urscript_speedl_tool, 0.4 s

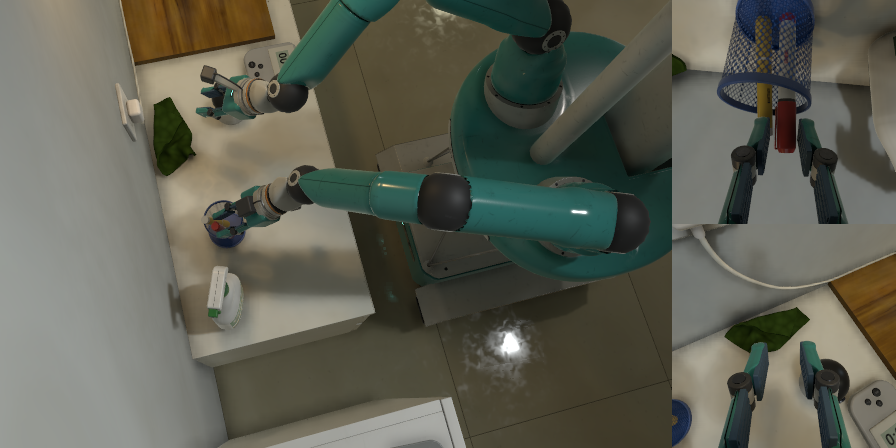R -171 1209 576, -69 69 22, 21 -11 97, 29. L -137 1294 348, -70 70 -14, 25 6 -97, 26. Camera 1422, 7 96 26, 100 -7 0

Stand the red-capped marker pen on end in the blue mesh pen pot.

speedl(in_tool([0.000, 0.000, 0.000, 0.00, 0.00, 0.00]), a=5) # right
rq_move(178) # right
speedl(in_tool([-0.003, 0.001, -0.010, 0.00, 0.00, 0.00]), a=5) # left
rq_move(164) # left
